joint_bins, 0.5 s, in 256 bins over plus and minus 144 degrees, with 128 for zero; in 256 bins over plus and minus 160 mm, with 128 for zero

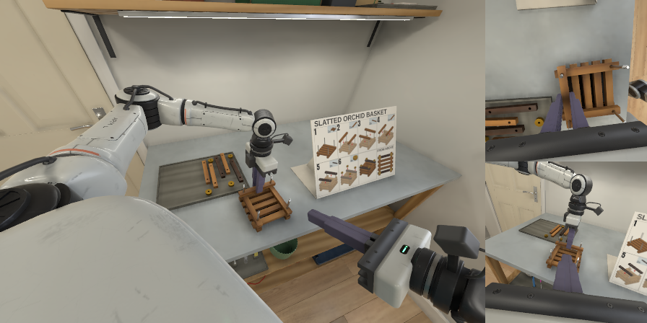R joints 92 43 -108 125 -123 12 -154, 395 75 181, 19 89 -42, 98 -21 0, 0. L joints 92 56 -101 101 89 -80 22, 462 290 59, 0 0 -100, -40 -92 0, 17. Torso joints 391. Base. Head 43 40. Camera 132 58 519, 56 52 -64, 68 -73 0

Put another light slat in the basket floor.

128 128 128 128 128 128 128 0 128 128 128 128 128 128 128 60 128 128 128 128 128 128
